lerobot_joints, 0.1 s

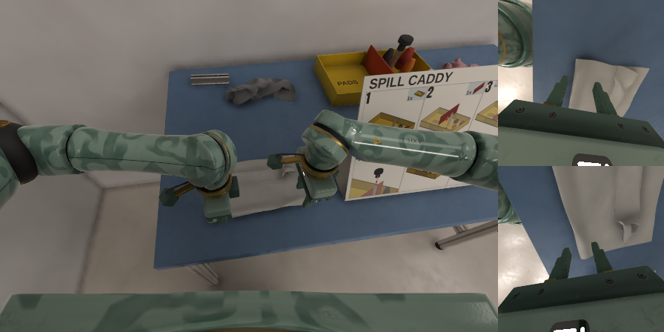R joints 66 38 -85 118 -151 109 -56, 364 -134 46, -1 0 -100, 98 18 -1, 39. L joints 71 26 -93 119 97 -107 48, 328 65 45, 1 0 -100, 98 18 1, 47. Torso joints 369. Base. Head 0 57. Camera 125 0 542, 54 0 -84, 0 -100 0
{"right_j1.pos": 65.8, "right_j2.pos": 38.2, "right_j3.pos": -84.6, "right_j4.pos": 118.0, "right_j5.pos": -150.8, "right_j6.pos": 108.6, "right_j7.pos": -56.1, "right_grip.pos": 36, "left_j1.pos": 70.6, "left_j2.pos": 26.2, "left_j3.pos": -93.4, "left_j4.pos": 119.0, "left_j5.pos": 97.3, "left_j6.pos": -107.5, "left_j7.pos": 48.3, "left_grip.pos": 43, "t1.pos": 369.2, "forward.pos": 0.0, "left.pos": 0.0, "turn_left.pos": 0.0, "pan.pos": -0.1, "tilt.pos": 57.2}

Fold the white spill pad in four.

{"right_j1.pos": 65.1, "right_j2.pos": 37.7, "right_j3.pos": -84.9, "right_j4.pos": 116.9, "right_j5.pos": -151.2, "right_j6.pos": 107.6, "right_j7.pos": -56.1, "right_grip.pos": 36, "left_j1.pos": 69.4, "left_j2.pos": 26.6, "left_j3.pos": -93.6, "left_j4.pos": 118.3, "left_j5.pos": 95.7, "left_j6.pos": -106.8, "left_j7.pos": 47.2, "left_grip.pos": 43, "t1.pos": 369.2, "forward.pos": 0.1, "left.pos": 0.1, "turn_left.pos": 0.0, "pan.pos": -0.1, "tilt.pos": 57.2}
